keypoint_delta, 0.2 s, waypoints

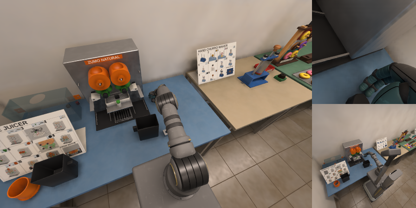R -27 771 684, 0 100 0, -62 0 79, 45, tips 13 10 105, 18 68 105, 3 69 105. Base. Camera 786, 0 77 64, 100 0 0

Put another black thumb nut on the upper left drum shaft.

R500500500496500506504500495t500505500i500495500m500495500 B500500500
